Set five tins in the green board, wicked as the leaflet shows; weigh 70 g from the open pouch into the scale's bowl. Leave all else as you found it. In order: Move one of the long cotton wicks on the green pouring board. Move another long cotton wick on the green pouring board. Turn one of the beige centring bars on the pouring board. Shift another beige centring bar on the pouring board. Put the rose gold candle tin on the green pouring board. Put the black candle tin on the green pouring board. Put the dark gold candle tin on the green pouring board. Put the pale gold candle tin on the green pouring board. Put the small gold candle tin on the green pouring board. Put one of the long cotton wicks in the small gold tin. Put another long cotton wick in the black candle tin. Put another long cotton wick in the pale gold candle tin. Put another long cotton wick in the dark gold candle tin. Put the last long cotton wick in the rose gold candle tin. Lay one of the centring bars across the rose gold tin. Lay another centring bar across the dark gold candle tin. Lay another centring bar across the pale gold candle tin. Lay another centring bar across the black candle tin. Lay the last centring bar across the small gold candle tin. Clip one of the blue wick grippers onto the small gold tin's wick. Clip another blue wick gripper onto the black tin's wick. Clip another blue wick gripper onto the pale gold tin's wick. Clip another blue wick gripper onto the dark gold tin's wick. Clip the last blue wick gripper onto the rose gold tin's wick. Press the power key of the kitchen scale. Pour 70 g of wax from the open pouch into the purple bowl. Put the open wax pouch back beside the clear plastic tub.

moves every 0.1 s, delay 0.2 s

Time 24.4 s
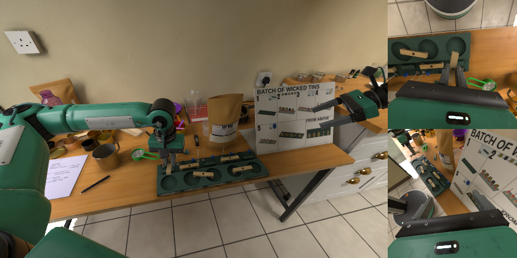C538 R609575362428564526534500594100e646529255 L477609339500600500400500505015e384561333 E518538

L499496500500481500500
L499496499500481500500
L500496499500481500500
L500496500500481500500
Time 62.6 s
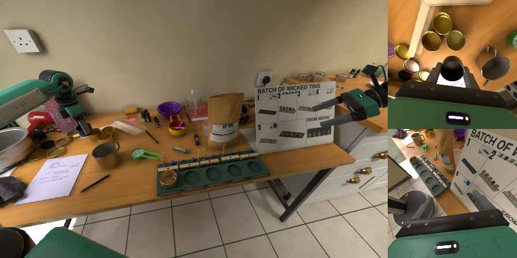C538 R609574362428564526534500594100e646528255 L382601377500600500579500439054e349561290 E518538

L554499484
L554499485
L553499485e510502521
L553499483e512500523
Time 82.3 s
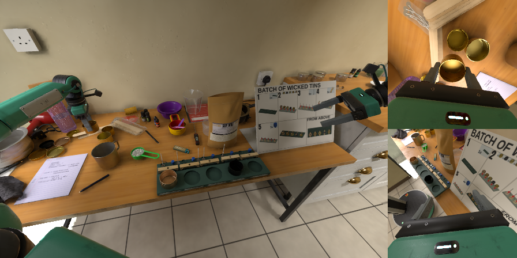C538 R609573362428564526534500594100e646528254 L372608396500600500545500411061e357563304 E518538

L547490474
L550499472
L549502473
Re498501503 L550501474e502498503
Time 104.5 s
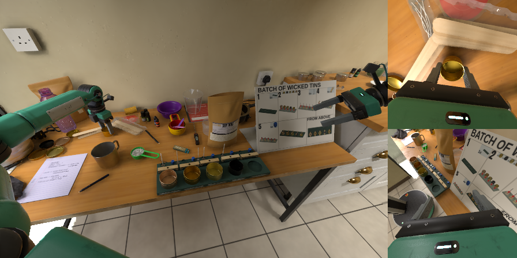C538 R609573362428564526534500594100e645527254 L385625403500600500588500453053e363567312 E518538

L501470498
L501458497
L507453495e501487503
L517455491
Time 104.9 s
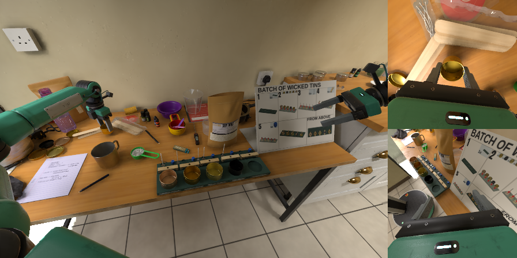C538 R609573362428564526534500594100e645527254 L385617403500600500588500453053e363564312 E518538

L529467485
L541484479
L548497476
L551501475
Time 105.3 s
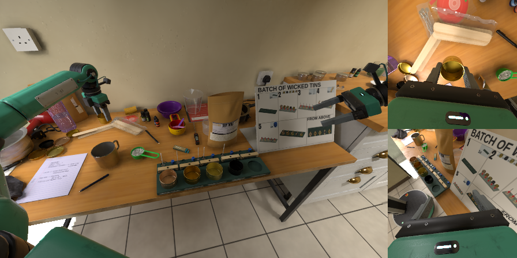C538 R609573362428564526534500594100e645527254 L392601400500600500588500453053e362561312 E518538

L552500475
L553499474
L554498474e509498513
L553498474
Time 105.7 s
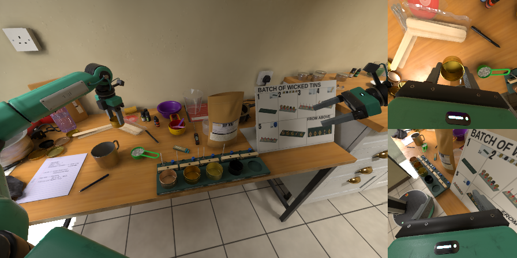C538 R609573362428564526534500594100e645527254 L415601389500600500588500453053e363562313 E518538

L551498475
L551500475
L551499474
L551498473
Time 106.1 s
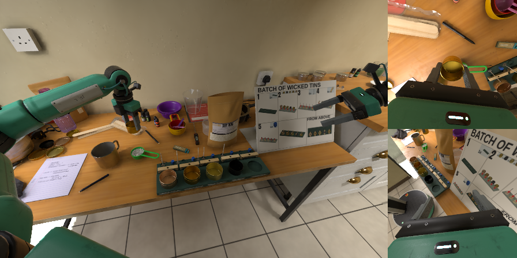C538 R609573362428564526534500594100e645527254 L437600378500600500588500453053e368561319 E518538

L551498474e524498523
L550499477
L550499478
L551500477
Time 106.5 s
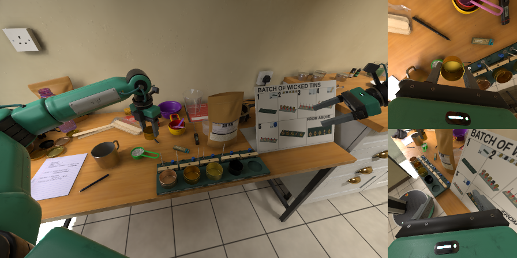C538 R609573362428564526534500594100e645527254 L459600368500600500588500453053e378561328 E518538

L551499476
L551497475
L550496476e543496523
L550497475e545495520
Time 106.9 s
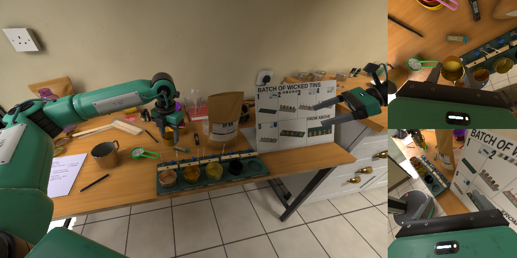C538 R609573362428564526534500594100e645527254 L481600358500600500588500453053e393561339 E518538

L550498476
L551499478
L552499483
L553500487
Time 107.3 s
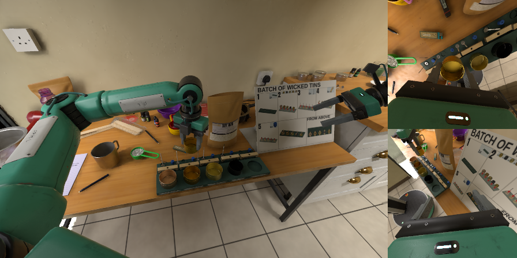C538 R609573362428564526534500594100e645527254 L499599350500600500588500453053e408560345 E518538

L553500492
L554501495
L554501499
L554500502
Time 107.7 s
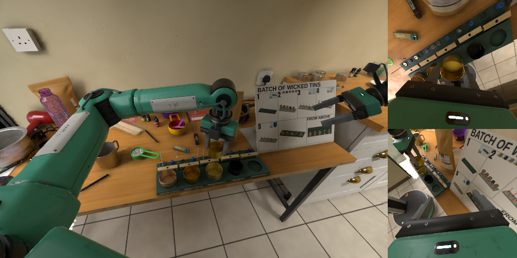C538 R609573362428564526534500594100e645527254 L522600344500600500588500453053e431559350 E518538

L554499505
L554497506
L547506505
L535525503
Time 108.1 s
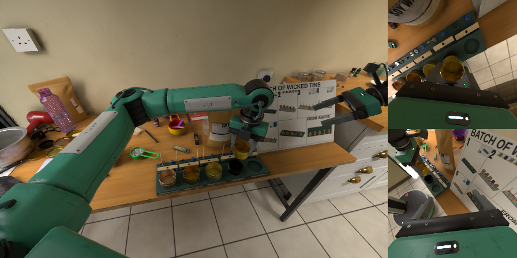C538 R609573362428564526534500594100e645527254 L548600345499600499588500453053e459558349 E518538

L521539502
L509542501
L502531500
L499514500
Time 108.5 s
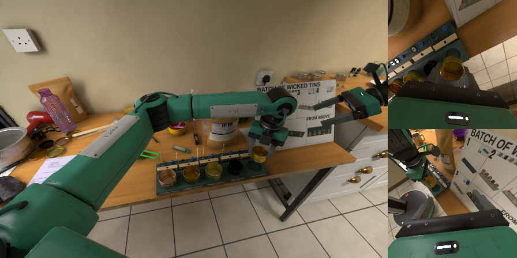C538 R609573362428564526534500594100e645527254 L562611346500600500588500453053e469564347 E518538

hold
hold
hold
hold
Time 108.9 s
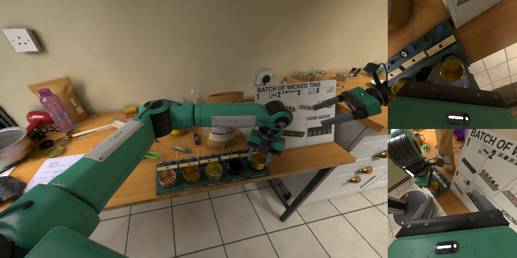C538 R609573362428564526534500594100e645527254 L562617346500600500588500453053e469566347 E518538

hold
L497499500
hold
hold
L498499499
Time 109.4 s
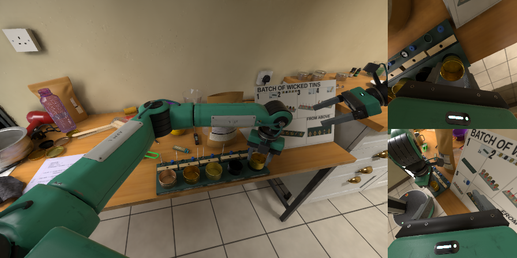C538 R609573362428564526534500594100e645527254 L562617347500600500588500453053e469566347 E518538

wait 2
L498501500
L498503501
L498506501
L499508500
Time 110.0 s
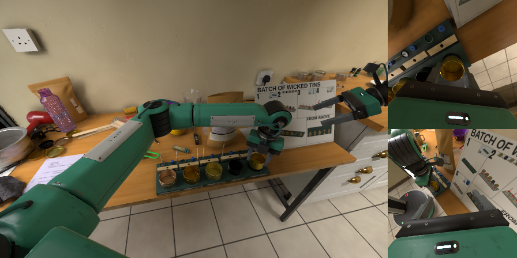C538 R609573362428564526534500594100e645527254 L561618347500600500588500453053e468567347 E518538

L499509500
L498508500
L498506500
L498503499
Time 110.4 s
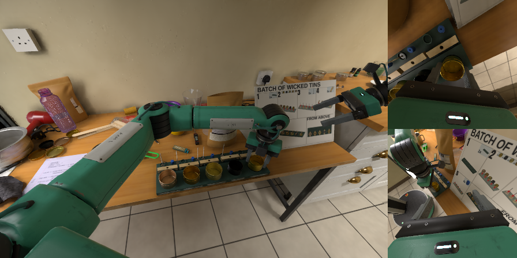C538 R609573362428564526534500594100e645527254 L561622347500600500588500453053e468569347 E518538

L499501499
hold
hold
L499500499500500500514
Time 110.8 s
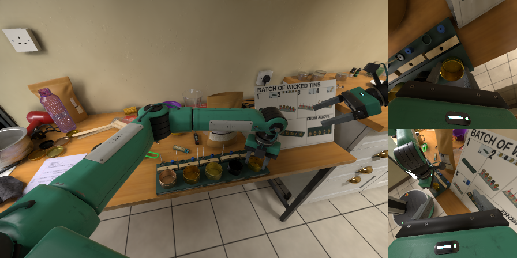C538 R609573362428564526534500594100e645527254 L561623347500600500588500453053e468569347 E518538

L499500499500500500510
hold
hold
L498492499
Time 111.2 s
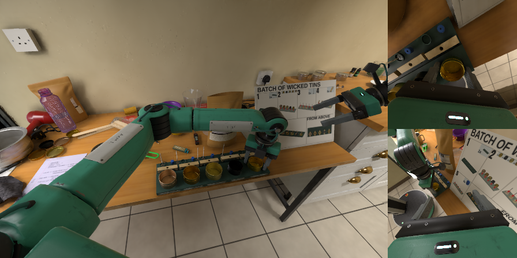C538 R609573362428564526534500594100e645527254 L561623347500600500588500453063e468569347 E518538

L497481499
L497468500
L498459500
L497458501
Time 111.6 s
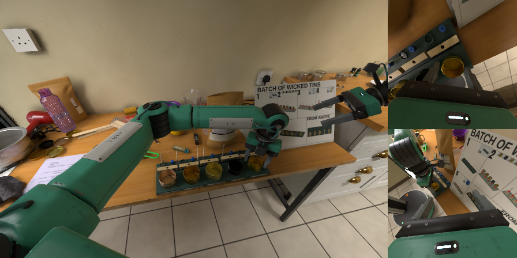C538 R609573362428564526534500594100e645527254 L561616347500600500588500453063e467566347 E518538

L494464504500501500500
L492475505500505501500
L492487504500512501500
L492494503500517501500
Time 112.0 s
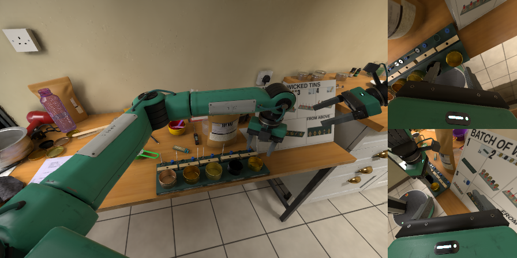C538 R609573362428564526534500594100e645527254 L559603348500600500588500452063e467559348 E518538

L492497503500518501500
L492498503500518501500
L492498502501519501500
L492498502501519502500
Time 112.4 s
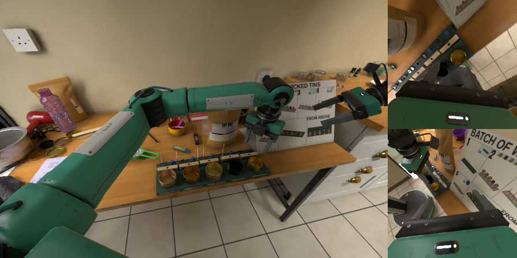C538 R609573362428564526534500594100e645527254 L556600350498600500571501430063e464557348 E518538

L492498502500518502500
L492499503500518501500
L492499503500518501500
L492499503500518501500
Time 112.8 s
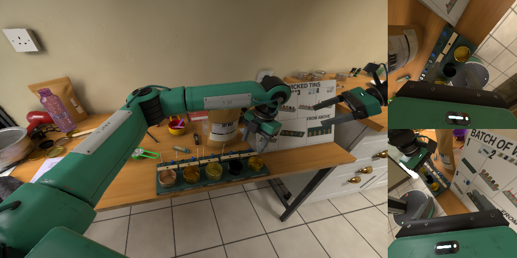C538 R609573362428564526534500594100e645527254 L553600351496600501552503415063e463556348 E518538

L492499503500518501500
L492499503500519501500
L492499503501519501500
L492499503501518501500
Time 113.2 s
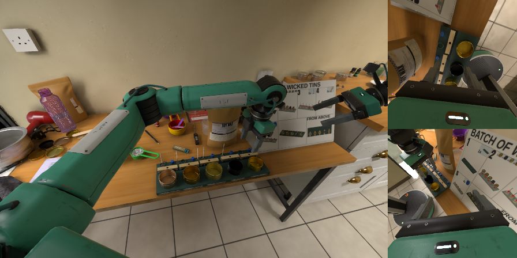C538 R609573362428564526534500594100e645527254 L550600353495600503524504403063e460556349 E518538

L492498503500518502500
L492498503500518502500
L492499502500518501500
L491499502500518501500
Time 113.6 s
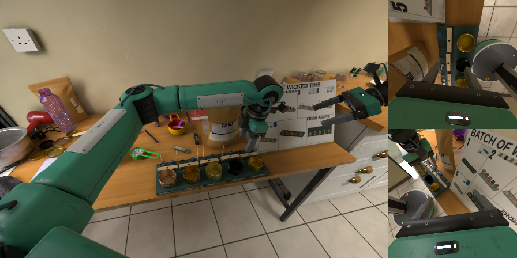C538 R609573362428564526534500594100e645527254 L547600354494600505497505400063e458555349 E518538

L491499503500519501500
L492499503501519501500
L493500502501518501500
L493500502500518502500
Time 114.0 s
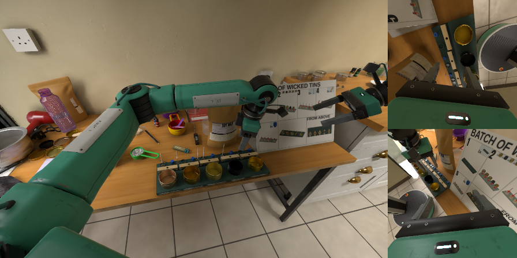C538 R609573362428564526534500594100e645527254 L544600356494600507470505405063e455555350 E518538

L492500503500518502500
L491499503500518501500
L491499503500518501500
L491499503500518501500
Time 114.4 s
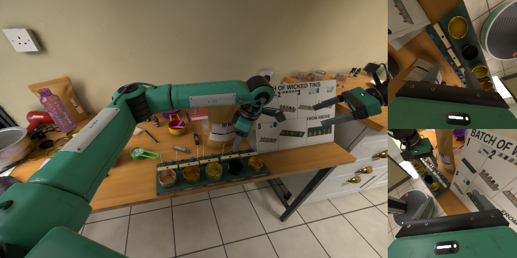C538 R609573362428564526534500594100e645527254 L541600357494599509445504416063e452555350 E518538

L492499503500519501500
L492499503500519501500
L492499503501518501500
L492500503501518502500
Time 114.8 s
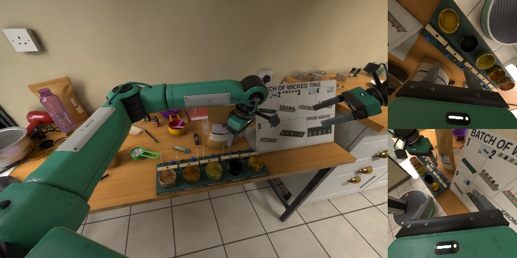C538 R609573362428564526534500594100e645527254 L538600359495599511424503435063e448554350 E518538

L492500503500518502500
L492500503500518501500
L492499503500518501500
L492500503500518501500
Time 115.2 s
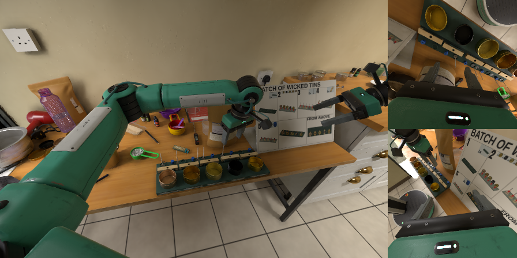C538 R609573362428564526534500594100e645527254 L535600360496599513410502457063e445554351 E518538

L491501504500516501500
L490506504500511501500
L491511503
L493513502500501500500
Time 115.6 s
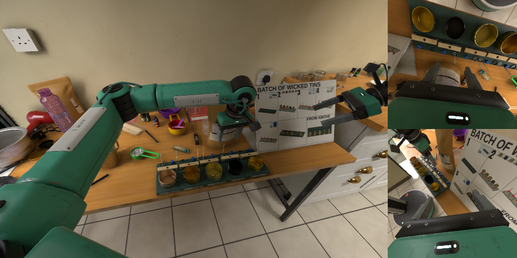C538 R609573362428564526534500594100e645527254 L532602362497599513402500478063e441555351 E518538

L496509501
L498504500
hold
hold
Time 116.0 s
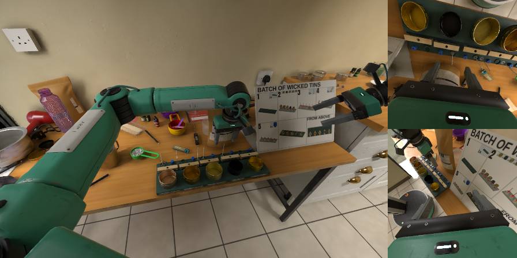C538 R609573362428564526534500594100e645527254 L531606363497599513402500479063e439557351 E518538

L499502499500500500496
L499505499
L499511500500500500496
L499514500
L499512500500500500496
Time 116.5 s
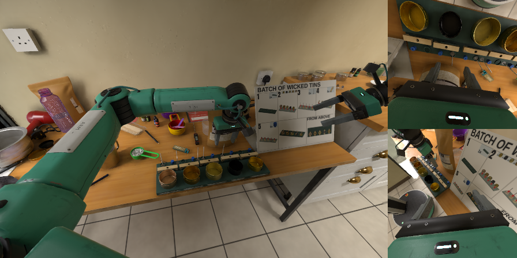C538 R609573362428564526534500594100e645527254 L531607363497599513402500479055e439558351 E518538

L499506499
L499502499500500499496
hold
L499499500500500500496
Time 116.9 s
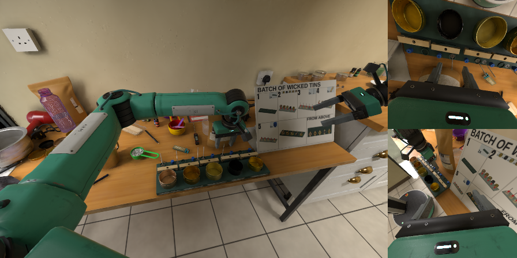C538 R609573362428564526534500594100e645527254 L531612363497599513402500479047e439560351 E518538

hold
L499499499501500500496
hold
L499499499500500500496
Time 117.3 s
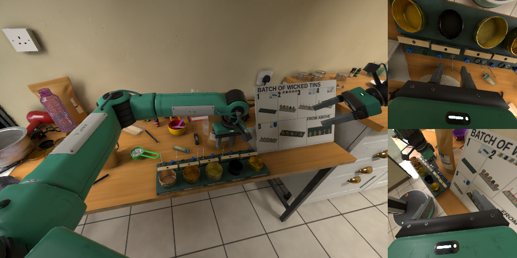C538 R609573362428564526534500594100e645527254 L531612363497599513402500479039e439560351 E518538

L499499500500500500461
hold
hold
hold
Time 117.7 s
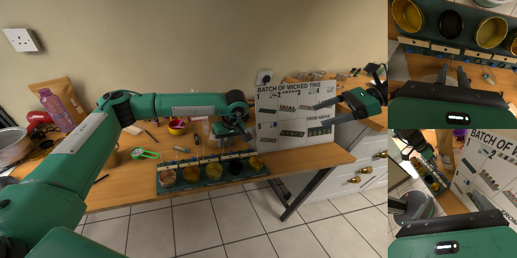C538 R609573362428564526534500594100e645527254 L531612363497599514402500479014e439560351 E518538

hold
L499491499
L499479499
L505470496
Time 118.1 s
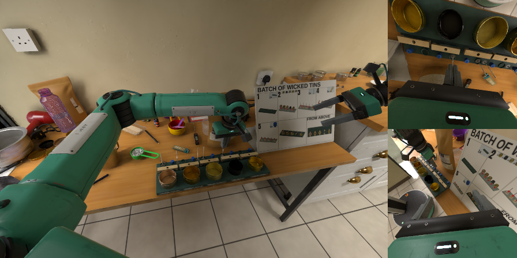C538 R609573362428564526534500594100e645527254 L531612363497599514402500479001e439560351 E518538

L512468492
L524476487
L535487482
L542497479
